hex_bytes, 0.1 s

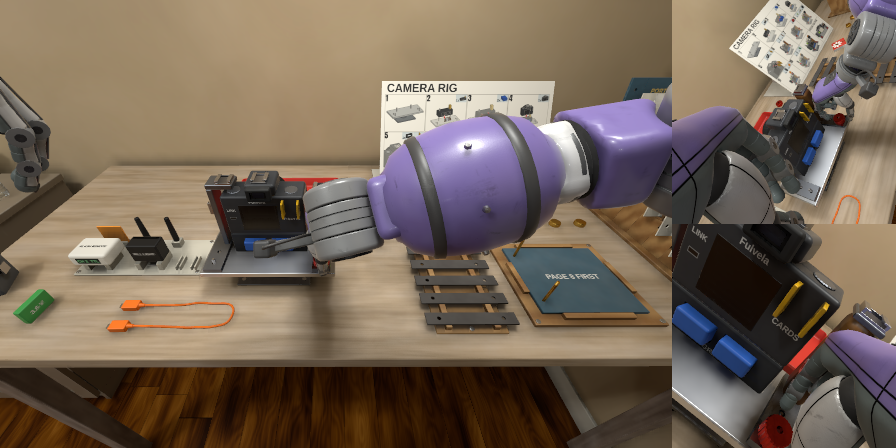R -26 354 338, -2 99 12, -13 -13 98, 24, tips 15 20 125, 15 74 126, 7 44 74, -10 40 66. L -276 120 199, 0 100 0, -64 0 -77, 14, tips 15 -32 124, 23 -61 126, 7 -62 125, -10 -40 66. Base. Head 0 40. Camera 439, 0 64 77, 100 0 0

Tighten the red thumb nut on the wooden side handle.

8007F880C8037F1806CEA8008278008007DB800800800800800800800800800800800800800DA1800800800800800800800800800800800800800800800800800
